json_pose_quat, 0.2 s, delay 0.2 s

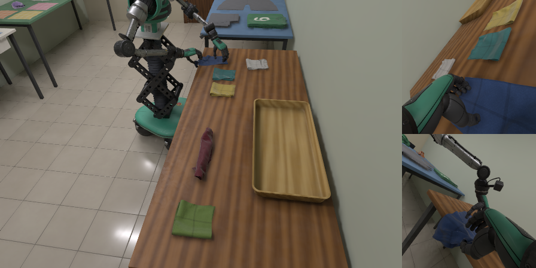R 297 -79 810, 42 32 -85, 68 51 53, 35, tips 15 22 124, 21 72 126, 4 72 125, -12 73 122, -28 74 109. L 456 -23 796, 1 0 -100, -83 56 -1, 60, tips 15 -9 125, 21 -84 126, 4 -84 126, -13 -84 122, -28 -87 110. Base. Camera 607 -1836 1680, -13 74 -66, 99 14 -3
{"right": {"position": [0.297, -0.079, 0.810], "rotation": [0.121, 0.431, 0.859, 0.247], "gripper": 0.035, "thumb": [0.015, 0.022, 0.124], "index": [0.021, 0.072, 0.126], "middle": [0.004, 0.072, 0.125], "ring": [-0.012, 0.073, 0.122], "little": [-0.028, 0.074, 0.109]}, "left": {"position": [0.456, -0.023, 0.796], "rotation": [0.003, -0.466, 0.885, -0.004], "gripper": 0.060, "thumb": [0.015, -0.009, 0.125], "index": [0.021, -0.084, 0.126], "middle": [0.004, -0.084, 0.126], "ring": [-0.013, -0.084, 0.122], "little": [-0.028, -0.087, 0.110]}, "base": [0.000, 0.000, 0.000]}

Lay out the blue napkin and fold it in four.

{"right": {"position": [0.290, -0.100, 0.813], "rotation": [0.122, 0.431, 0.860, 0.243], "gripper": 0.038, "thumb": [0.015, 0.020, 0.124], "index": [0.021, 0.073, 0.126], "middle": [0.004, 0.073, 0.125], "ring": [-0.012, 0.074, 0.122], "little": [-0.028, 0.076, 0.109]}, "left": {"position": [0.456, -0.023, 0.794], "gripper": 0.043, "thumb": [0.016, -0.021, 0.124], "index": [0.021, -0.077, 0.126], "middle": [0.004, -0.079, 0.125], "ring": [-0.013, -0.078, 0.122], "little": [-0.028, -0.080, 0.110]}}
